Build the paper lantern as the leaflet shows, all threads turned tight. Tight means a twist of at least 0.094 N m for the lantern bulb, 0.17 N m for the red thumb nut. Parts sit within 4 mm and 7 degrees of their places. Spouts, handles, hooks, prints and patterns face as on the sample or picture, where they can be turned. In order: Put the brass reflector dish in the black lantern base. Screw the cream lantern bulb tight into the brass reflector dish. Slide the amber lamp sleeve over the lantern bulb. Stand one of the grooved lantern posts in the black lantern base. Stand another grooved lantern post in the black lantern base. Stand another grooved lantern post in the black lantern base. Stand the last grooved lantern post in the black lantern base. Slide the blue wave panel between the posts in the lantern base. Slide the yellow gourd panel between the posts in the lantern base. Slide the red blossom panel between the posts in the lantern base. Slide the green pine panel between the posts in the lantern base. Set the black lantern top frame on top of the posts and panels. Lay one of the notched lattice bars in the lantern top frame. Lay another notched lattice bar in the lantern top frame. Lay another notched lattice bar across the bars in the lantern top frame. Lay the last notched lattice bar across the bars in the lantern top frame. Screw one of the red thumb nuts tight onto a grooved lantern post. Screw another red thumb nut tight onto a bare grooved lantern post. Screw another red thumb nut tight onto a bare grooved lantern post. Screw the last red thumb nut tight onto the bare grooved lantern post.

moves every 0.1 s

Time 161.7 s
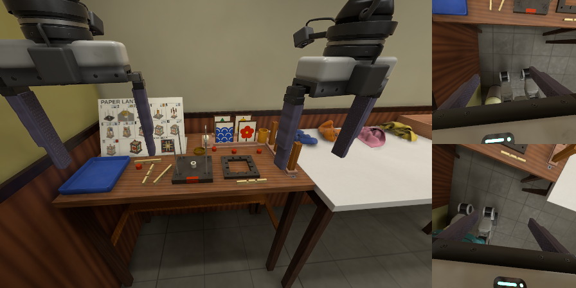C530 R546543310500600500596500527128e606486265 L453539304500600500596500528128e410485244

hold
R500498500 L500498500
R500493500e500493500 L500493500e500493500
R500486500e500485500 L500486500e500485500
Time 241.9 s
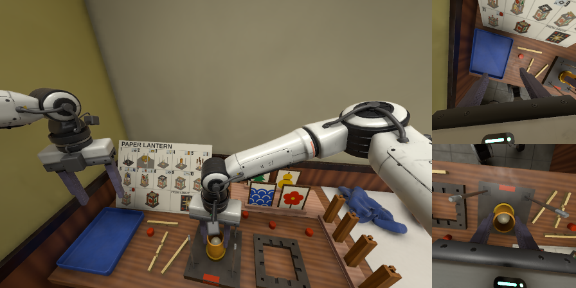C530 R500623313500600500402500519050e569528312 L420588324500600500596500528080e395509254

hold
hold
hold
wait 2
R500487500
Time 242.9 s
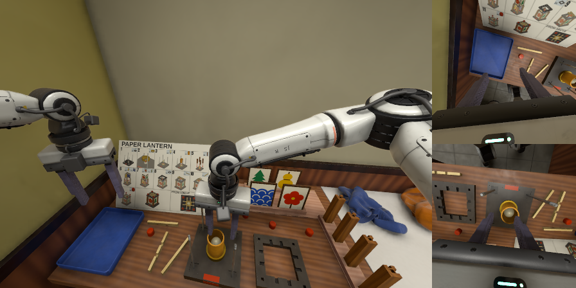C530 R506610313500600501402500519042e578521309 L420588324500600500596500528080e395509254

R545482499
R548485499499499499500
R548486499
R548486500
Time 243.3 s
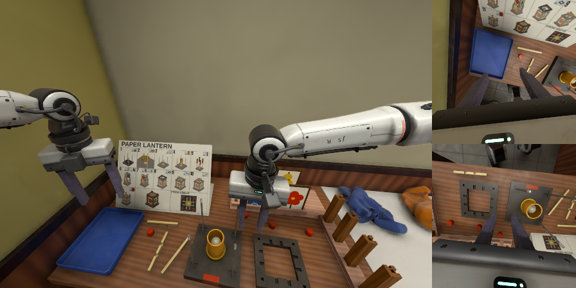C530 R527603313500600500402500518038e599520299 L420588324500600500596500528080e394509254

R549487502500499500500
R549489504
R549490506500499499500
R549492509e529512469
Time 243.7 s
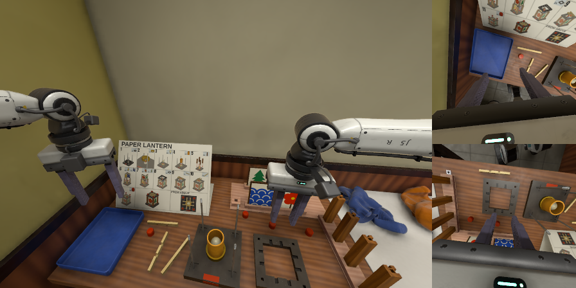C530 R548597314499600500401499516038e618526285 L420588324500600500596500528080e394509254

R548495512
R548497515500499499500
R548499518
R546501520
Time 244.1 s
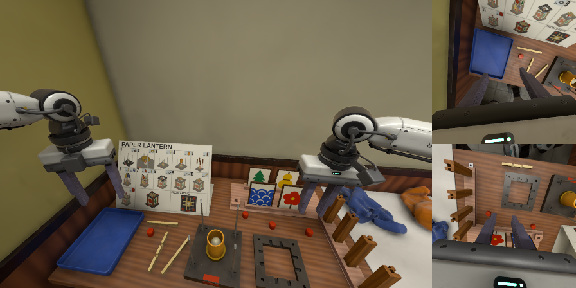C530 R570596321499600500401499515038e628533272 L420588324500600500596500528080e394509254

R545503522
R545505524500499499500
R544506525
R543506525
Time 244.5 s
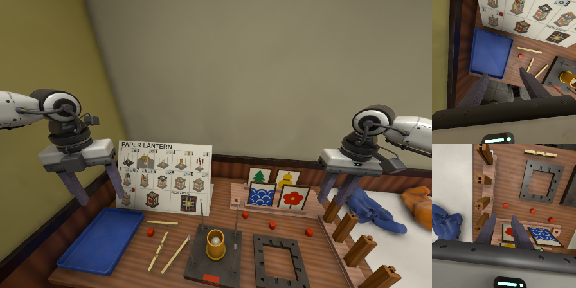C530 R590598331499600500401499514038e630537268 L420588324500600500596500528080e394509254

R542506525501499499500
R536505521
R527504516
R515502509
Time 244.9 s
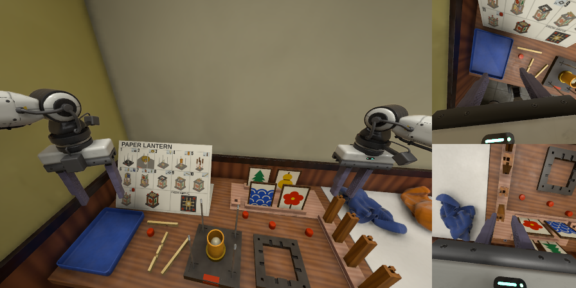C530 R606600340499600500401499513038e630537269 L420588324500600500596500528080e394509254

hold
hold
hold
R500509501
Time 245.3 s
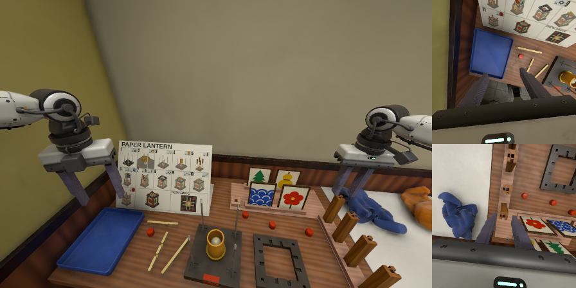C530 R607600341500600500401500513038e630537269 L420588324500600500596500528080e395509254

R500518501500499500500
R500521500
R499521500
R499520500
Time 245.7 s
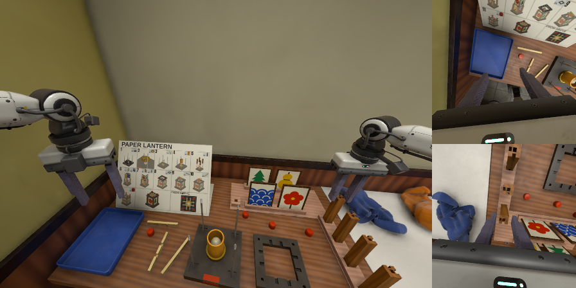C530 R607609341500600500401500513038e630538269 L420588324500600500596500528080e394509254

R500518500
R500510500
R500503500
R500500500
R500500500500500500493
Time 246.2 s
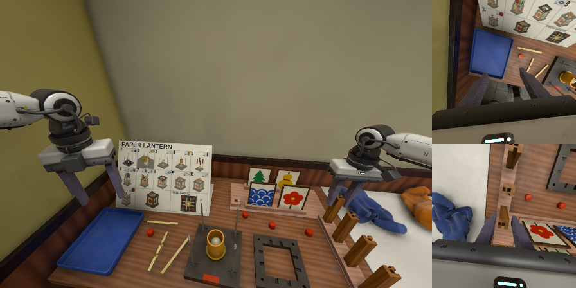C530 R607614341500600500401500513038e630538270 L420588324500600500596500528080e395509254

hold
hold
hold
R500500500500500500493
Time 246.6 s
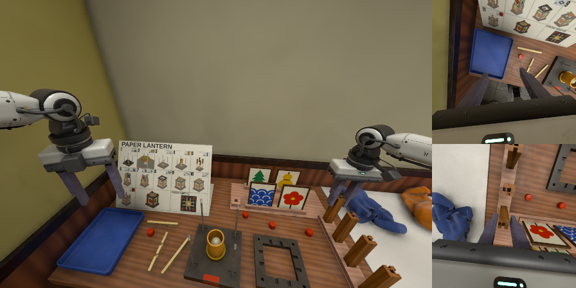C530 R607614341500600500401500513024e630538270 L420588324500600500596500528080e395509254

hold
R500500500500500500493
hold
hold
hold
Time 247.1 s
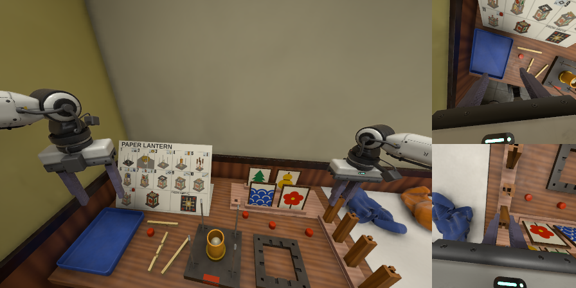C530 R607614341500600500401500513022e630538270 L420588324500600500596500528080e395509254

R500489500500500500493
R499477500500499500500
R491472498500492500500
R482472497500482500500
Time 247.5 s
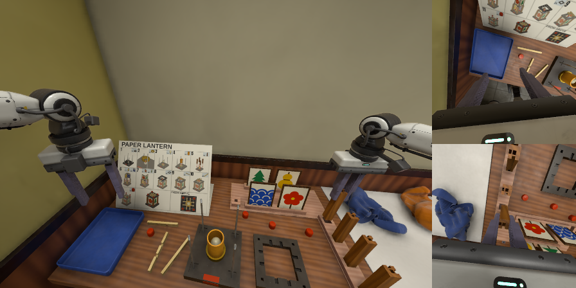C530 R604604341500600501400500503022e630537269 L420588324500600500596500528080e394509254

R472472496500472500500
R464472495499465500500
R461472494499462500500
R460472494500461500500
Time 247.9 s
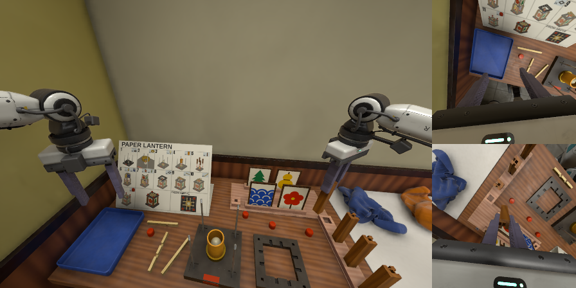C530 R588592338500600500413500451022e628534273 L420588324500600500596500528080e395509254

R461472494500461500500e489484515
R461473494499462500500
R461476495499462501500
R461478494500461501500
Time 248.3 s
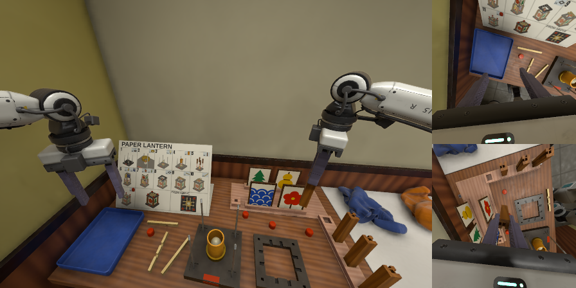C530 R571580336500600500456500410022e622527281 L420588324500600500596500528080e395509254

R461480494500462500500
R461482494500462500500
R460484495500461500500
R461486495499461501500e478485517
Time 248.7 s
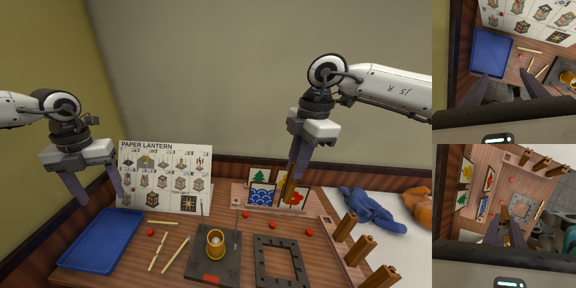C530 R553572333501600501515500401022e614522289 L420588324500600500596500528080e395509254

R461488494499462501500
R461490494500462500500
R461492495500462500500
R461493495500462501500
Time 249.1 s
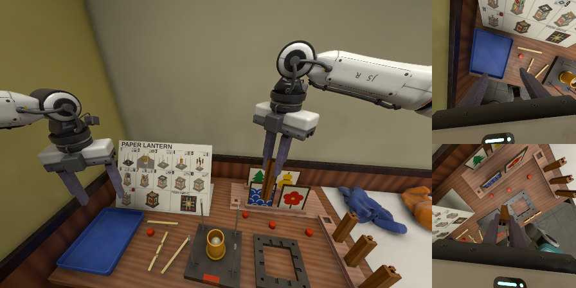C530 R536568330501600500567500426022e602517296 L420588324500600500596500528080e395509254

R461493494500461501500e473492514
R462494494500462500500e472491513
R466494495500466500500e473495512
R471495496500471501500e477497509
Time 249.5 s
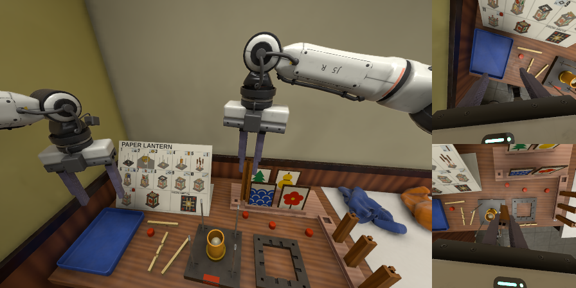C530 R520565328501600500596499473022e590514302 L420588324500600500596500528080e395509254

R483497498500483501500
hold
hold
hold
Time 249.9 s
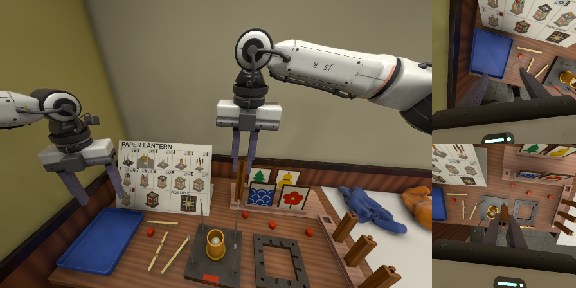C530 R517565327500600500598500482022e586513304 L420588324500600500596500528080e394509254

R500503495
R499505490
R500506491
R500507495
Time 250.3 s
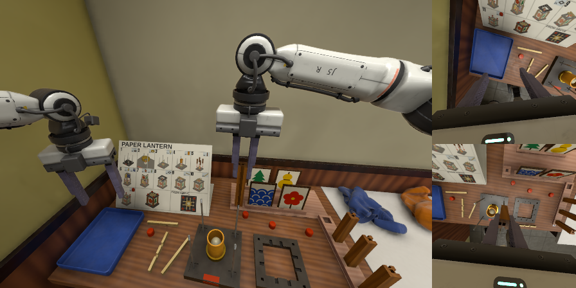C530 R517567324500600500598500482022e587514303 L420588324500600500596500528080e395509254

R500508498
R499507499
R500504500
hold
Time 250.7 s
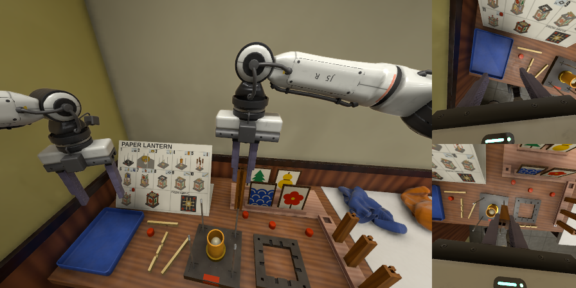C530 R517569324500600500598500482022e588515304 L420588324500600500596500528080e395509254

hold
hold
R500513500
R500528500
R500539501
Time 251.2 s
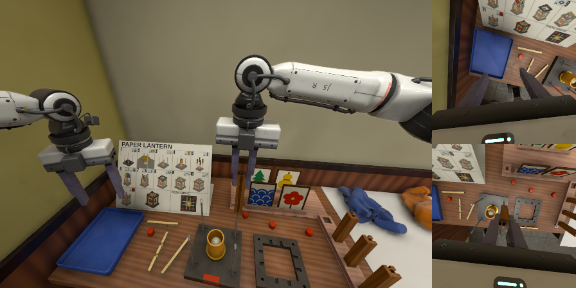C530 R517575324500600500598500482022e589518304 L420588324500600500596500528080e395509254

R500544501e502516504
R500546500e503515503
R500545500501500500500
R500540500
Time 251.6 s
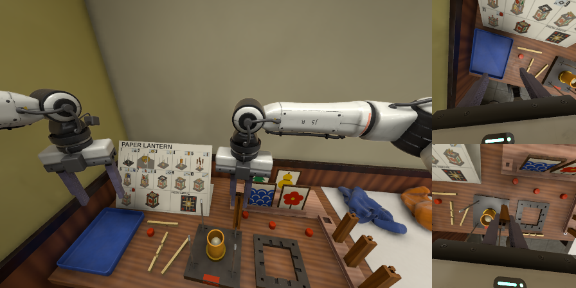C530 R517596324500600500598500482022e589526306 L420588324500600500596500528080e394509254

R500534500
R500523500
R500513500
R500508500
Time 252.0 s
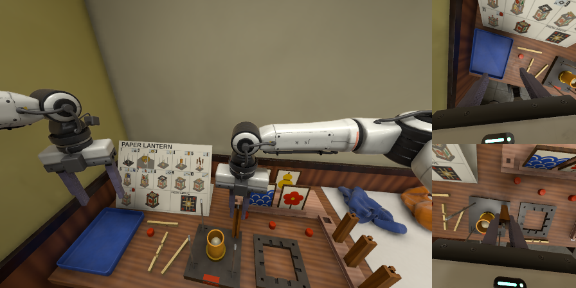C530 R517607324500600500598500482022e589531307 L420588324500600500596500528080e394509254

R500507500
R500508500
R500508500
hold
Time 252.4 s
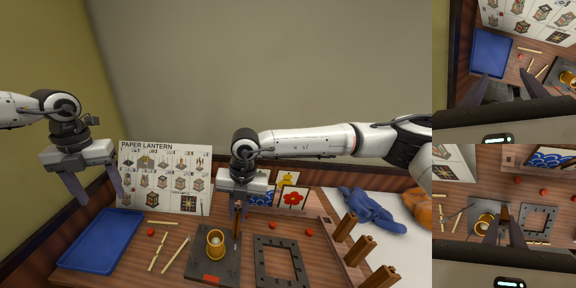C530 R517610324500600500598500482022e589532307 L420588324500600500596500528080e394509254

R500501500
hold
hold
R500501500500500500512
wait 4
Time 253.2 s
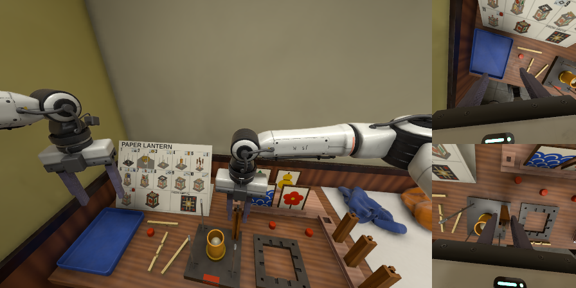C530 R517611324500600500598500482034e589532307 L420588324500600500596500528080e394509254

hold
R500500500
hold
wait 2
R500486500
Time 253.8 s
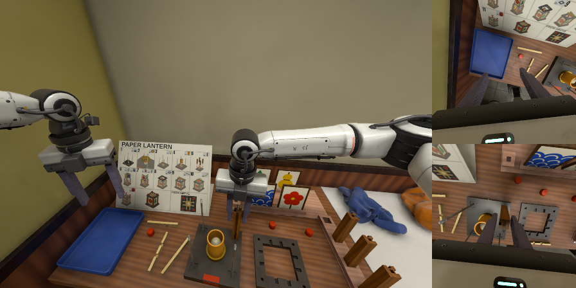C530 R517611324500600500598500482034e589532307 L420588324500600500596500528080e395509254

R500471500
R503459500
R509455500500502500504
R524465500500511500500e520484487
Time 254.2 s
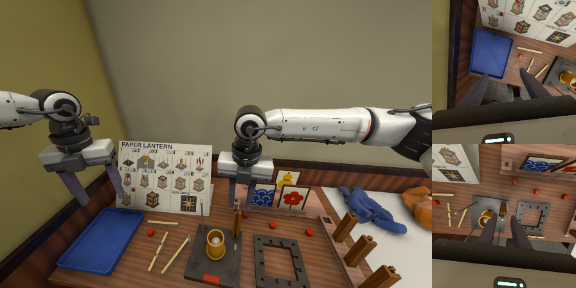C530 R518594324500600501598500481034e592526305 L420588324500600500596500528080e395509254

R539480499499521500500
R548494499499526500500
R551504499500526500500
R551508500500525499500
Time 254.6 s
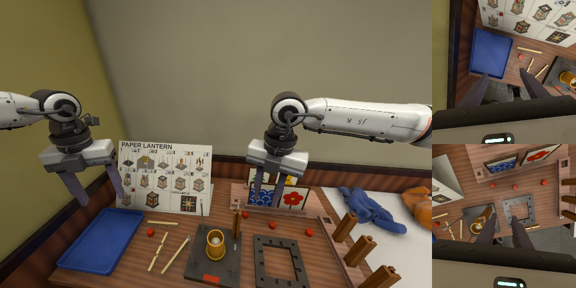C530 R538590324499600501585501447038e608527295 L420588324500600500596500528080e394509254

R551509500500525499500
R551509499499526500500
R551508499499526500500
R551508500500525499500
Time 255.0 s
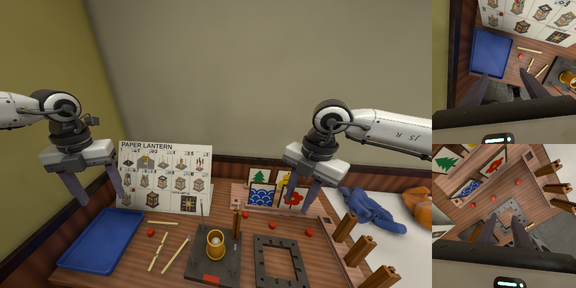C530 R561594324499600500557500418038e623533281 L420588324500600500596500528080e394509254

R551508500500525499500
R551508499500525499500
R551508500500525499500
R551508500500525500500
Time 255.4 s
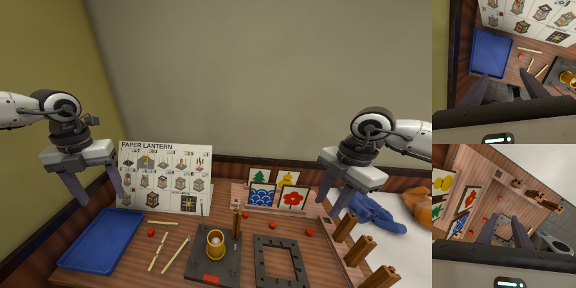C530 R584597324500600500522500402038e631539266 L420588324500600500596500528080e394509254

R550508500500525500500
R544507500500522499500
R534505500500517499500e503507486
R519503500500510499500e501505493
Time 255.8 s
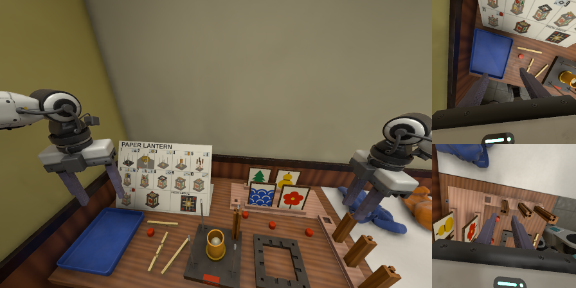C530 R603600324499600500488500401038e635542256 L420588324500600500596500528080e394509254

Re499502498
hold
hold
R499509499500498500500
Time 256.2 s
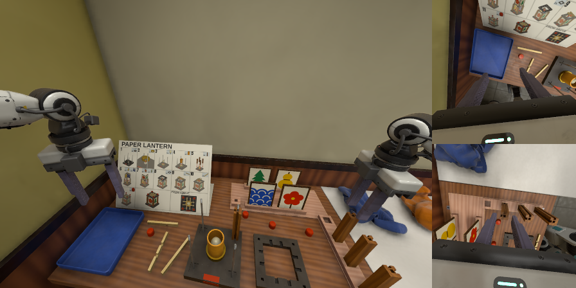C530 R605600324500600500485500401038e635542255 L420588324500600500596500528080e395509254

R500517499
R500521500500499500500
R500521500
R500520500
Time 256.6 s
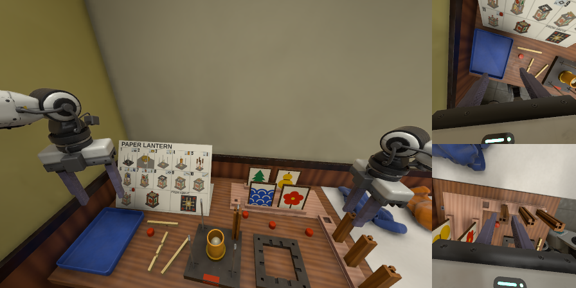C530 R605609323500600500487500401038e635543255 L420588324500600500596500528080e395509254

R500517500
R500510500
hold
R500500500
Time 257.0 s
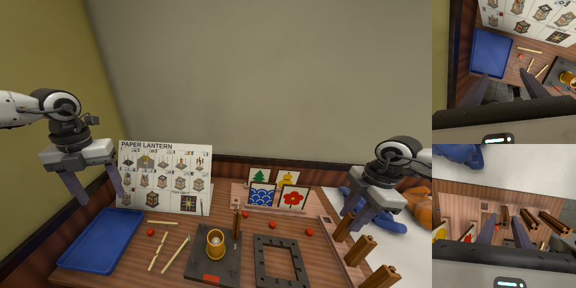C530 R605614323500600500487500401038e635543255 L420588324500600500596500528080e395509254

R500500500500500500493
hold
hold
R500500500500500500493
hold
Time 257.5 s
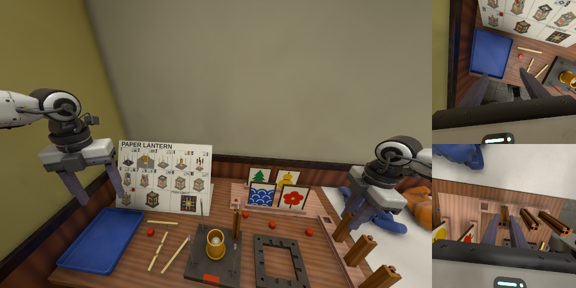C530 R605614323500600500487500401025e635543255 L420588324500600500596500528080e395509254

R500500500500500500493
hold
R500500500500500500493
hold
R500500500500500500493
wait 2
R500488500
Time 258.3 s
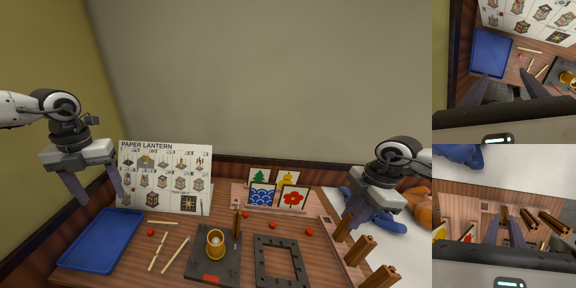C530 R605614323500600500487500401022e635543255 L420588324500600500596500528080e395509254

R498477500
R490473497500496500500
R481472495500491500500
R471471493500486500500
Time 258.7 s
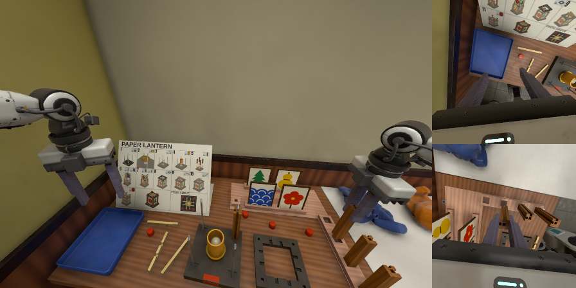C530 R601602322500600501494501400022e635542255 L420588324500600500596500528080e394509254

R462472491499482500500
R459471490499481500500
R458471489500481500500
R458472489500480500500
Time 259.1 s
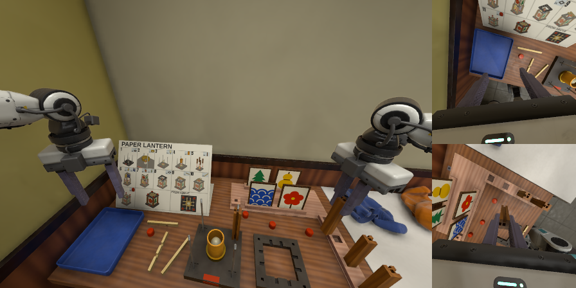C530 R583589318501600501522501403022e632539263 L420588324500600500596500528080e395509254

R458473489499480500500e488483525
R457475489499480501500e485477526
R456476489499479501500e483478527
R455478489500479501500
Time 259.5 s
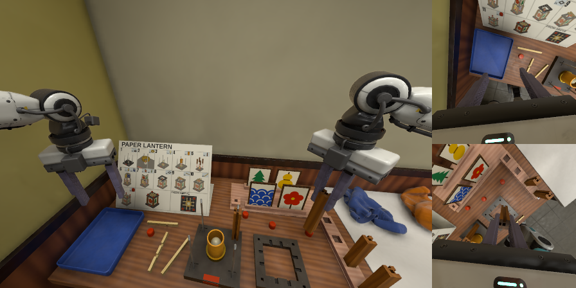C530 R564578313501600500552500415022e626530276 L420588324500600500596500528080e395509254

R454481488500479500500
R453483488500478500500
R452486488499477501500
R451488488499477501500e465478526
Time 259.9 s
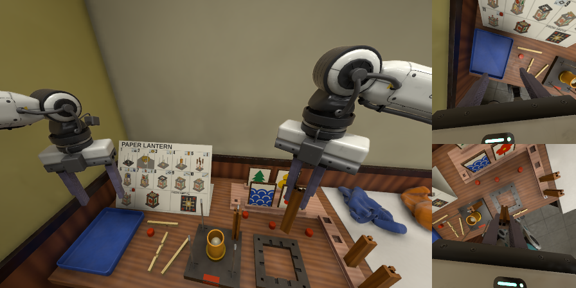C530 R543570307501600500578500437022e613521289 L420588324500600500596500528080e395509254

R450490488500477501500e462478524
R450491488500478501500e459482523
R452492488500478501500e458485520
R459494490500481501500e463488515
